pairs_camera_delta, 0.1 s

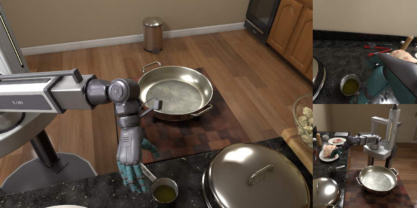R -18 184 681, 45 73 51, -32 66 -68, 93, tips 15 -10 122, 21 103 119, 4 105 123, -13 105 119, -28 102 98. Camera 737, 0 -73 -69

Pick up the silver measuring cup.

position x=+12 y=+23 z=+18 rotation rx=-0.1 ry=-3.2 rz=-0.3
